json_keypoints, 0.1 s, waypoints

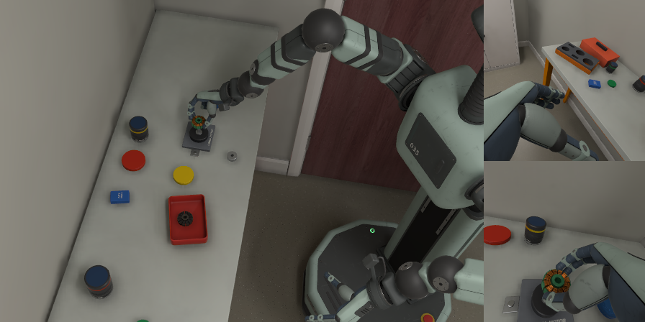R 531 -419 938, 43 19 -89, 40 -92 0, 33, tips 12 15 104, 20 60 105, 5 61 105, -8 37 47. L 504 192 1056, 40 -74 -54, -70 -63 34, 81, tips 13 10 103, 18 -89 104, 3 -89 105, -11 -90 102. Base. Camera 897 516 2233, -27 -49 -83, -91 41 6
{"right": {"points": [480.0, -441.6, 1043.9, 520.4, -394.6, 937.8, 541.7, -443.4, 937.7], "thumb": [12.4, 14.6, 104.5], "index": [19.8, 60.0, 105.0], "middle": [5.3, 60.8, 104.9], "ring": [-8.4, 36.6, 46.7]}, "left": {"points": [456.0, 281.0, 1121.3, 468.6, 160.7, 1073.5, 539.1, 223.7, 1039.2], "thumb": [12.6, 10.3, 103.3], "index": [17.8, -89.0, 104.3], "middle": [3.4, -89.5, 105.3], "ring": [-10.6, -90.1, 102.1]}, "base": [0.0, 0.0, 0.000]}

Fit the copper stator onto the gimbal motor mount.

{"right": {"points": [479.5, -442.0, 1036.1, 522.7, -402.2, 929.8, 537.7, -436.6, 929.7], "thumb": [14.1, 38.5, 98.5], "index": [18.8, 51.3, 103.1], "middle": [4.5, 51.1, 102.2], "ring": [-8.4, 36.7, 46.7]}, "left": {"points": [456.2, 281.0, 1121.1, 468.9, 160.6, 1073.2, 539.4, 223.7, 1039.0]}, "base": [-0.5, -0.4, 0.000]}
